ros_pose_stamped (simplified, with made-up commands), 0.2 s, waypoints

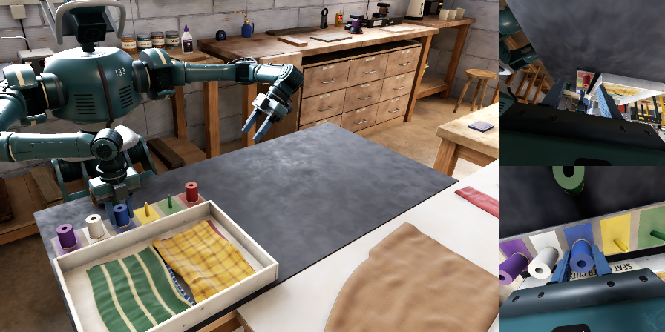R 500 -106 51, -1 0 -100, -1 100 0, 36. L 479 325 170, -7 -64 -76, 100 -10 0, 58. Base. Camera 1314 -293 651, -70 51 -50, 58 81 2
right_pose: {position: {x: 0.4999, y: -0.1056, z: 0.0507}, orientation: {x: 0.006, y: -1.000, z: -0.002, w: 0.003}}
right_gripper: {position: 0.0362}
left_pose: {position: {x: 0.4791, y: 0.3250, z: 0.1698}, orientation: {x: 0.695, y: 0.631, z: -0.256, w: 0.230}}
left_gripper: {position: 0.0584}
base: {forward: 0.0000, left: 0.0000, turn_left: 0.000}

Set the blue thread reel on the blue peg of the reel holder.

right_pose: {position: {x: 0.4999, y: -0.1056, z: 0.0453}, orientation: {x: 0.006, y: -1.000, z: -0.002, w: 0.002}}
right_gripper: {position: 0.0293}
left_pose: {position: {x: 0.4793, y: 0.3248, z: 0.1700}, orientation: {x: 0.695, y: 0.631, z: -0.256, w: 0.230}}
base: {forward: 0.0001, left: -0.0001, turn_left: 0.000}
